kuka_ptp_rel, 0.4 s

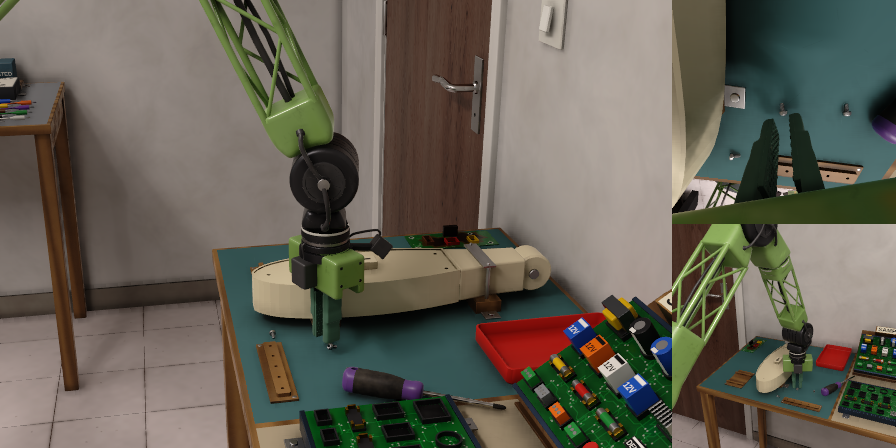R joints 12 42 112 0 25 143, 783 -155 817, 0 0 -100, 42 -91 0, 14. Torso joints 594. Base. Camera 583 -1248 1414, 18 92 -36, 98 -19 0

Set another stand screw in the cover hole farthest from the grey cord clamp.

PTP_REL {A1 0.02, A2 1.45, A3 0.14, A4 0.06, A5 -1.55, A6 3.17}
GRIP(8.8)
